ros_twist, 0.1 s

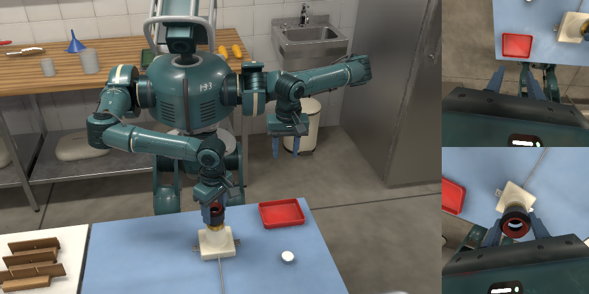R 445 86 134, 0 -1 -100, 78 -63 1, 55. L 315 291 240, -1 0 -100, 0 -100 0, 44. Base. Camera 1238 136 919, -82 -3 -58, -1 100 -3

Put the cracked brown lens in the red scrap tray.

right_twist: {linear: {x: -0.011, y: -0.063, z: 0.109}, angular: {x: 0.00, y: 0.00, z: 0.00}}
right_gripper: {position: 0.045}
left_twist: {linear: {x: 0.030, y: -0.049, z: -0.020}, angular: {x: 0.00, y: 0.00, z: 0.00}}
left_gripper: {position: 0.044}
cmd_vel: {linear: {x: 0.000, y: 0.000}, angular: {z: 0.00}}
